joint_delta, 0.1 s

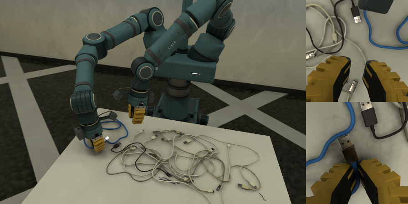R joints 34 87 63 56 -84 77 -119, 685 -222 22, -5 11 -99, 63 77 6, 3. L joints -16 65 12 84 -45 39 3, 588 -103 107, 13 -11 -99, -82 -57 -5, 20. Torso joints 106. Camera 1243 102 611, -83 -18 -53, -23 97 3

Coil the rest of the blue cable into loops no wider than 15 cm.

R500496481526477487511517 L500500500500500500500498
